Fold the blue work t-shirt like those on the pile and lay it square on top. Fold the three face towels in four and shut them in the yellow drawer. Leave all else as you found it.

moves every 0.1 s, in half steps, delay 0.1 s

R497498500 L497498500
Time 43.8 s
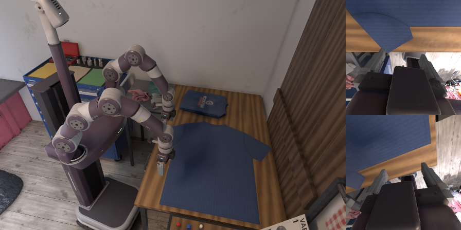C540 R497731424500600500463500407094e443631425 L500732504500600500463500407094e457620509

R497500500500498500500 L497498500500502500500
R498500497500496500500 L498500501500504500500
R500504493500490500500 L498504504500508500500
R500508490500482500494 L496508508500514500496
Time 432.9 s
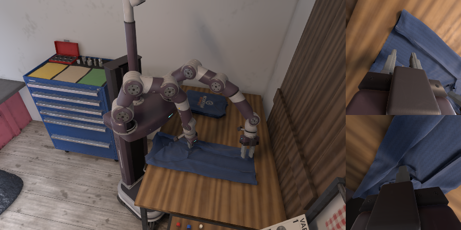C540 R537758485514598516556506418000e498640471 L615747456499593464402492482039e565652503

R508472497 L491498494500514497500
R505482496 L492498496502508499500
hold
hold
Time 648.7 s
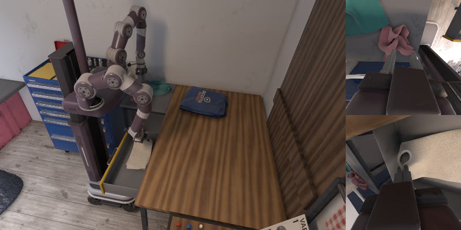C540 R458775516511582557485558420005e467661482 L446728622498600491473491404041e447602627

R488488447510500497500
R487496445512500499500
R486500441512500499500
R486500441509500499500
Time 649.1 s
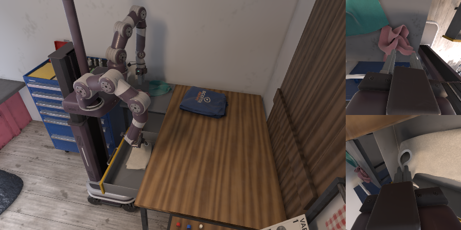C540 R456771504512576563486565425005e463660461 L446728622499600491473491404041e447602627

R488502442509500499500
R488504442509500499500
R487510445507500500500
R487516445507500500500
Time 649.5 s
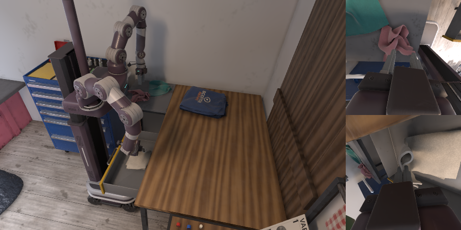C540 R453772491513571569487570430005e456663443 L446728622499600491473491404041e447602627

R490522445506500498500
R490524445506498498500
R488524447504498499500
R488524449504500499500
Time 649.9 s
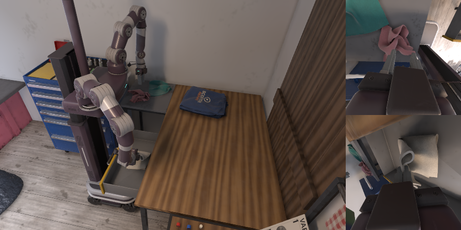C540 R451776479514567573488574434005e447669432 L446728622499600491473491404041e447602627

R492522459504500499500
R494520468503500500500
R495514479
R496506488502500499500
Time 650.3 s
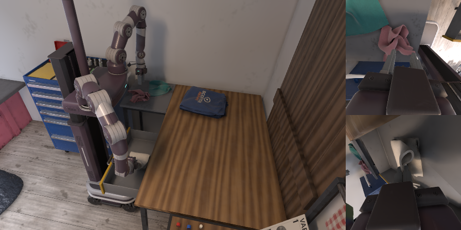C540 R449781470514565575488576436005e440675427 L446728622499600491473491404041e447602627

R498502494
hold
hold
hold
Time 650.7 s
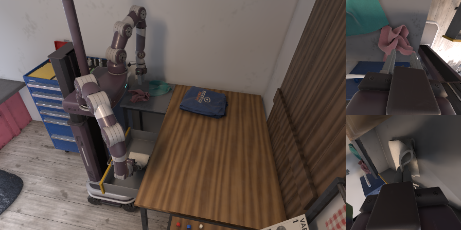C540 R449782468514565575488576437005e439677426 L446728622499600491473491404041e447601627

hold
hold
R500498503
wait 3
R498500501
R498502501503500500500
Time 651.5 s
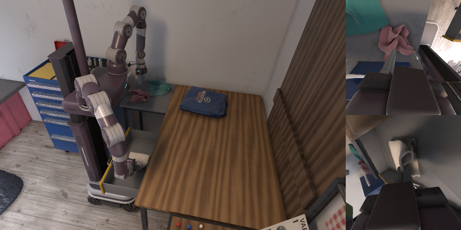C540 R449782468514565575488576437005e439676426 L446728622499600491473491404041e447601627

R500506503504500499500
R499510506504500499500
R500514507506502498500
R500516510508502497500
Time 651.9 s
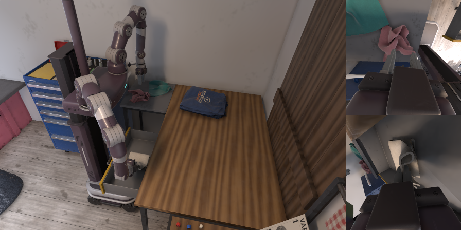C540 R449784469514563577488578438005e439679427 L446728622499600491473491404041e447601627

R501518512506500498500
R501516512506500498500
R502514513506502498500
R502516513504502499500
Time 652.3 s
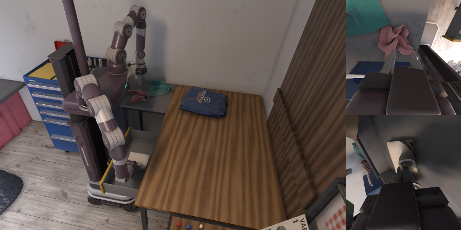C540 R449788471515558580489581443005e437686429 L446728622499600491473491404041e447601627

R499512513
R500508510502500499500
R500506507
R501504504
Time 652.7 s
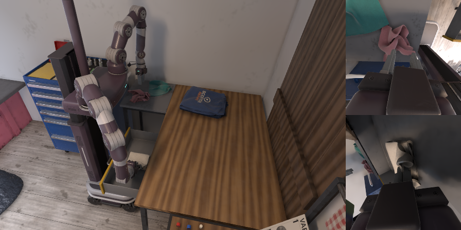C540 R450791474516556581489583445005e437690431 L446728622499600491473491404041e447601627

R500502503
hold
hold
hold
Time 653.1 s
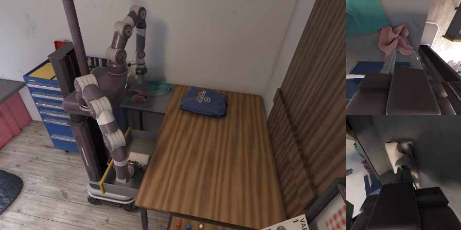C540 R450791475516556581489583445005e437691432 L446728622499600491473491404041e447602627

R499494498
R499490498
R498484501498500501500
R500474503496500501500
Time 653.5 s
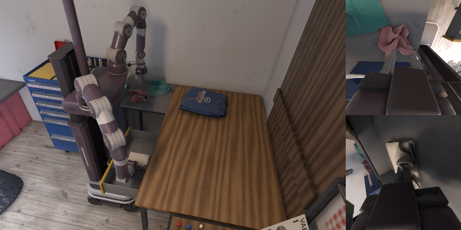C540 R450790474516557581489582445005e437690431 L446728622499600491473491404041e447602627

R501466504494498502500
R500460507494498502500
R503460510494498502500
R502462513494500502500
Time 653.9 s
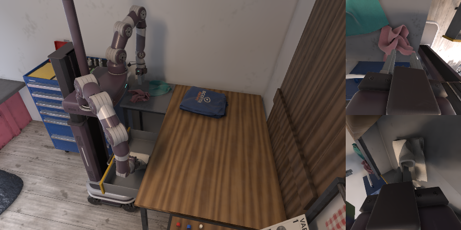C540 R450783476515561578488579440005e441680430 L446728622499600491473491404041e447602627

R503464518496500501500
R505464524496500501500
R507464530493500500500
R505468534493500500500
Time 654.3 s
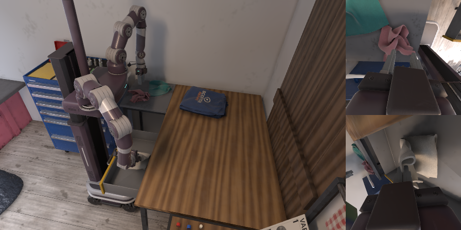C540 R451775480514565575487576436005e446670431 L446728622499600491473491404041e447601627

R503472535494500502500
R503476535494500502500
R506482535496500501500
R506486535496500501500
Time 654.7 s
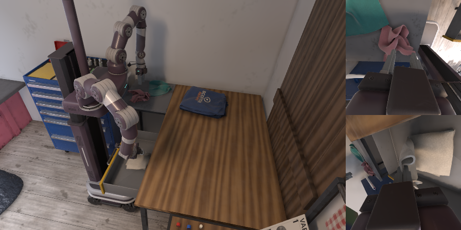C540 R453769488514569571487572432005e453662438 L446728622499600491473491404041e447601627

R505488538496500501500
R505488541496500501500
R508490541494500499500
R508492541496500501500
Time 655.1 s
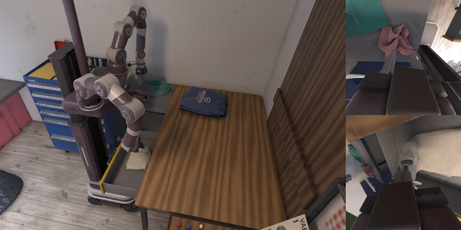C540 R454767497513572568486569429005e459659448 L446728622498600491473491404041e447601627

R505494541496500501500
R505498538
R505506534
R504512522
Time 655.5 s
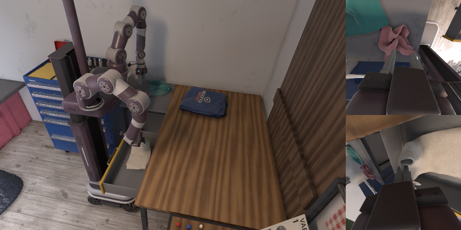C540 R456766506512574566486567428005e464657460 L446728622498600491473491404041e447601627

R498510497502500499500
R490504470504500499500
R487504455506500498500
R484504450506500498500
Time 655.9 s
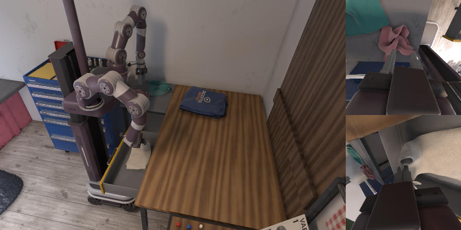C540 R455768504513572568486569429005e463660459 L446728622498600491473491404041e447602627

R483506453504500499500
R487510458504500499500
R487514462504500499500
R489516464504500499500
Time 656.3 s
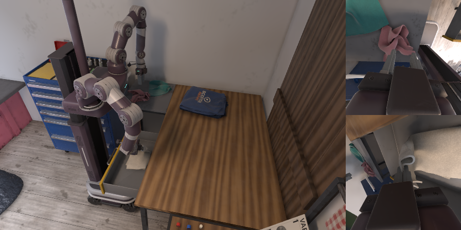C540 R452770494514569571487573433005e457663445 L446728622499600491473491404041e447602627

R487520465504500499500
R487522465504498499500
R488524467504498499500
R489526471504500499500
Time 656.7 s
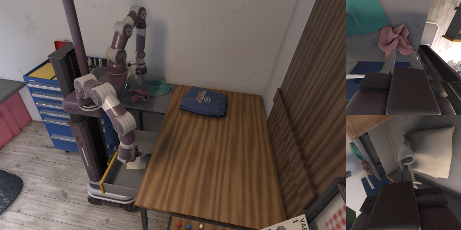C540 R450775486514566574488575435005e450669436 L446728622499600491473491404041e447602627

R490528473504500499500
R493530473504500499500
R494532475504500499500
R498530477504500499500
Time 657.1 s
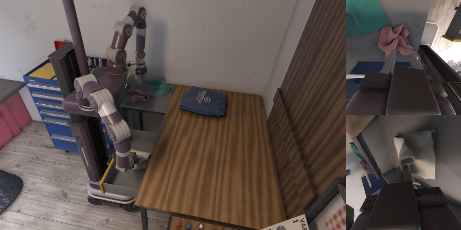C540 R448782480514563577488578438005e444676431 L446728622499600491473491404041e447602627

R503526480504500499500
R504522485
R503514490502502499500
R502508496
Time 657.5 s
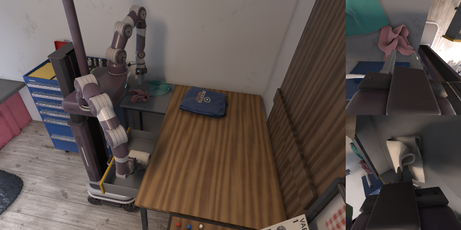C540 R449788476514560578489580441005e440684430 L446728622499600491473491404041e447601627

hold
R499500498
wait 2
R500500500
R500502497502500499500
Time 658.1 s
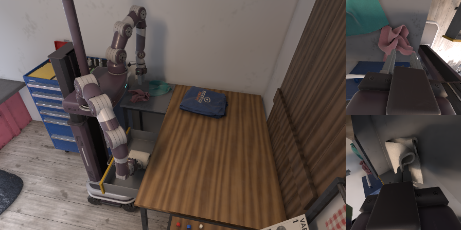C540 R449788475515560578488580441005e439685430 L446728622499600491473491404041e447601627

R501506492503498498500
R500510490
R500508490503500500500
R501504494
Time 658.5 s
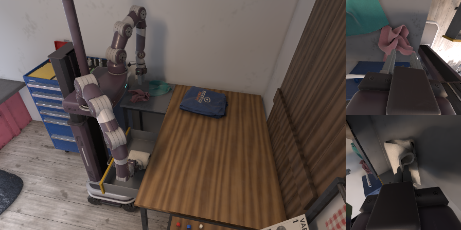C540 R449790474515559579490581442005e438687431 L446728622499600491473491404041e447601627

hold
hold
hold
R498496501
R500494503500500500515
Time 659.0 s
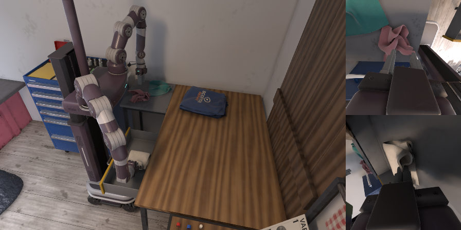C540 R450791473515558580489581443005e438689431 L446728622499600491473491404041e447601627

R499492506
R500490507502500499516
R500492503
R498494497
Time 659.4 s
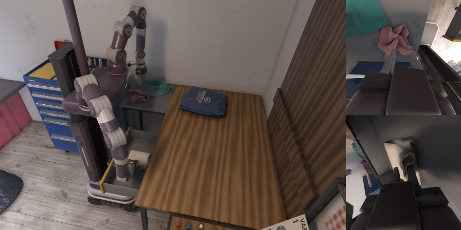C540 R450789474515558580489581443024e439687431 L446728622499600491473491404041e447601627

R497496490
R496496481
R494496475
R494494472
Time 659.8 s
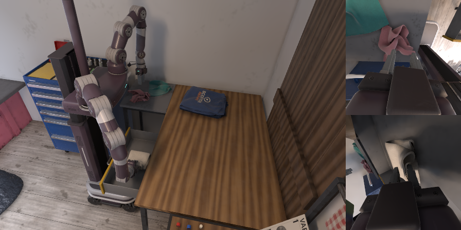C540 R449788472515558580489581443024e438687429 L446728622499600491473491404041e447602627

R494494472
R494494475
R494492482498500501500
R496490488
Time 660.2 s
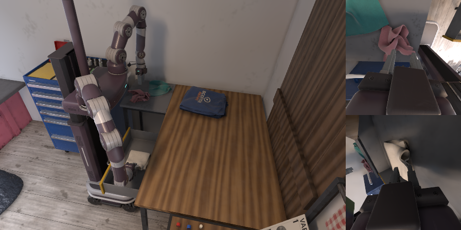C540 R448787466515558580489581443024e435686426 L446728622499600491473491404041e447602627

R497490492
R498486494497500500503
R498482494
R496480495498500501504
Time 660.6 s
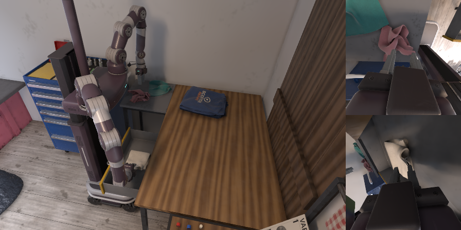C540 R448785463515559579489580442024e434683425 L446728622499600491473491404041e447602627

R498478494
R496476495499500498500
R498474497499500498500
R499472498498500501500
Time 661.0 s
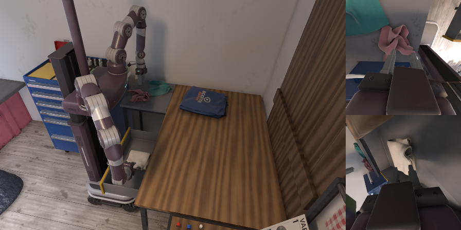C540 R447780462515561578489580441028e435677423 L446728622499600491473491404041e447602627

R499474498
R499480498
R500486500500500500500
R498492501
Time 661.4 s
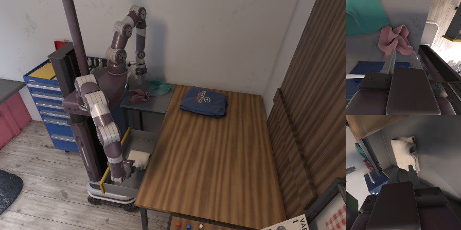C540 R447775462515561577488579440028e435671422 L446728622499600491473491404041e447602627

R498496501
hold
hold
R501488504499498496503
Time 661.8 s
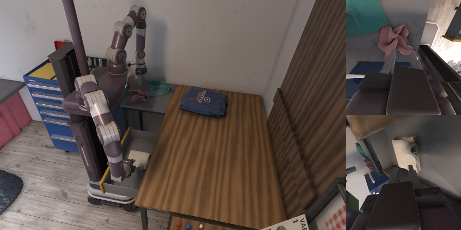C540 R447774462515561577488579440028e436670421 L446728622499600491473491404041e447601627

R501472509500496493504
R505450516501494487500
R507428527501492482503
R510416537502488476500
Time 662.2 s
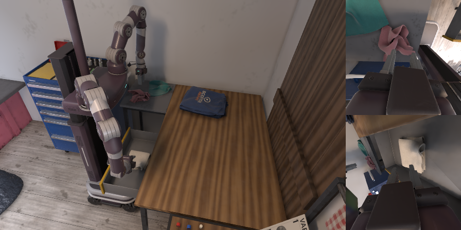C540 R448766465517560578497579439035e437665421 L446728622499600491473491404041e447602627

R515414544502486472500
R517428547501484467500
R516444550502484466500
R516456550504484468500
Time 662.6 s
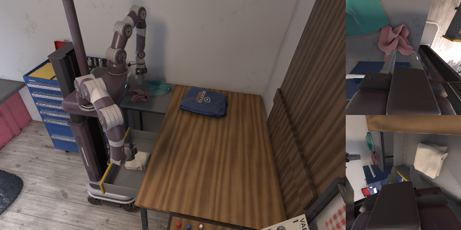C540 R451750474521556580521577440035e441650424 L446728622499600491473491404041e447601627

R518462549502484466503
R518466549502484466500
R516468550502484466500
R516472550502486466500
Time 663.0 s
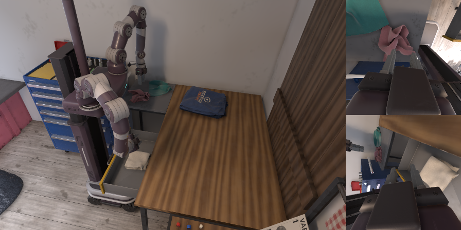C540 R456742485524550583546570445038e446645430 L446728622499600491473491404041e447601627

R516476550502486466500
R517478547502484466500
R517478547504484468503
R517480547504486468500
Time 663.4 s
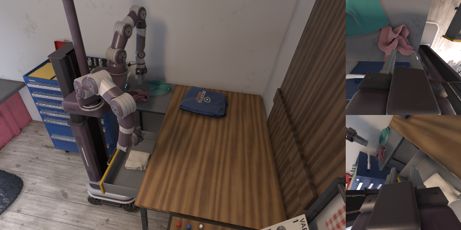C540 R460737496525542587569556453038e452645438 L446728622499600491473491404041e447601627

R517482547502486466500
R517482547502486466500
R519484546501484467500
R517486544501484467500
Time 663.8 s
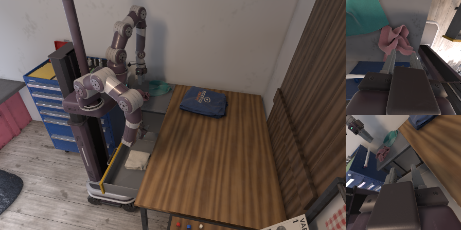C540 R464733507524535591585537463041e458645447 L446728622499600491473491404041e447601627

R516486545502486466503
R517486544502486466500
R518488541501486467500
R513492535502488472500
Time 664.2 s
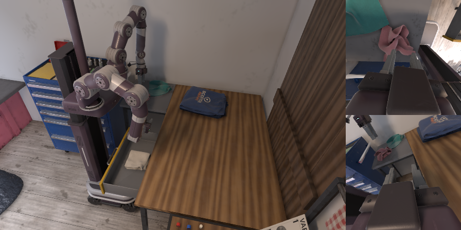C540 R468730517521528594596515474044e463646458 L446728622499600491473491404041e447601627

R510496527502490479500
R506496518502494486500
R503498510500496490500
hold
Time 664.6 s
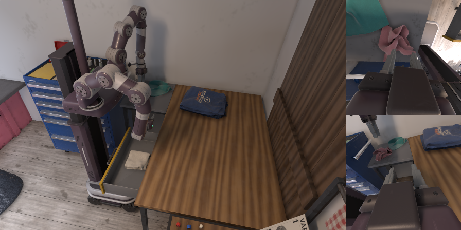C540 R470729523518525595598501481044e465647465 L446728622498600491473491404041e447601627

hold
R499498498
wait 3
R496498498
hold
hold
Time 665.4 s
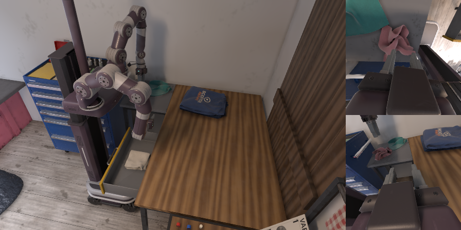C540 R470729523518525595598500481044e466647465 L446728622498600491473491404041e447601627

hold
L497500500500496500500
L496500498500492500500
L495500496502486499500
L492502496502480499500
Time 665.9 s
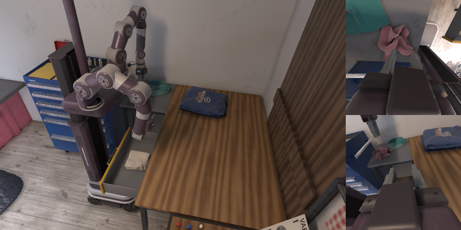C540 R470729523518525595598500481044e466647465 L446728622499600491476491403041e447602627

L488506494503472500500
L487508492503466500500
L486508491503464500500
L486510491503464500497
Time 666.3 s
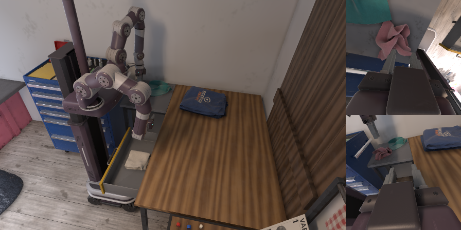C540 R470729523518525595598500481044e466647465 L444730621500600493496493400041e445603626

L486512491502464499500
L486512491502464499500
L486512491503464500500
L485514489503464500500
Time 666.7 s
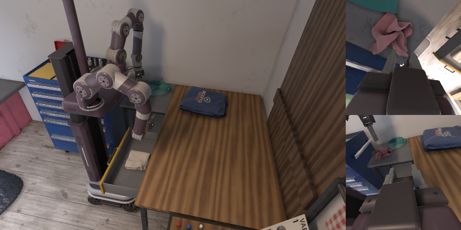C540 R470729523518525595598500481044e466647465 L442733619503600495524494403038e443606627

L485514489504464499500
L485514489504464499497
L483516487503462500497
L483516487503462500500
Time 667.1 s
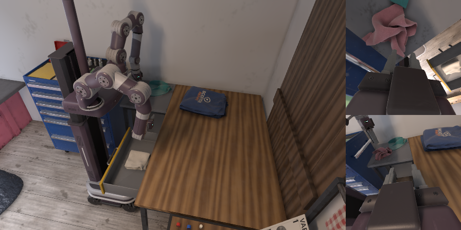C540 R470729523518525595598500481044e466647465 L439737617503600499550497414035e443611629

L483518487502464499500
L484520485502464499500
L484520485503464500500
L482522486503464500500
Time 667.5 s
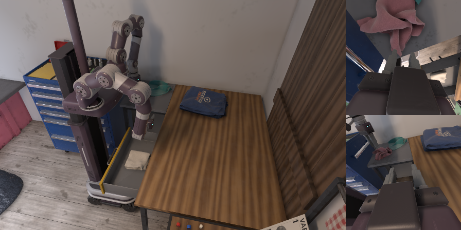C540 R470729523518525595598500481044e466647465 L435741614504600501573498432035e443617632

L481524484503464500500
L481526484504464499497
L481526484504464499500
L480526483502464499500
